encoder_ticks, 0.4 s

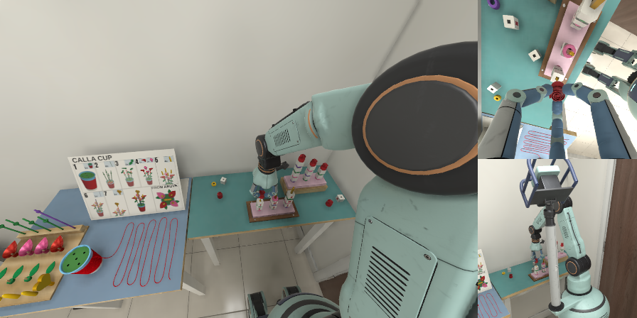R joints -9 12 119 -2 40 -161, 388 59 965, 0 0 -100, -99 15 0, 19, tips 0 -17 146, 16 9 146, -16 9 146. Torso joints 272. Base. Camera 52 199 1523, 69 -9 -72, -13 -99 0
1951,2188,3404,2026,2509,214,19,0,-17,146,16,9,146,-16,9,146,272,0,0,2048

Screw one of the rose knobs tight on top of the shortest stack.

1952,2228,3412,2024,2461,216,5,0,-13,144,9,5,143,-10,5,143,272,0,0,2048
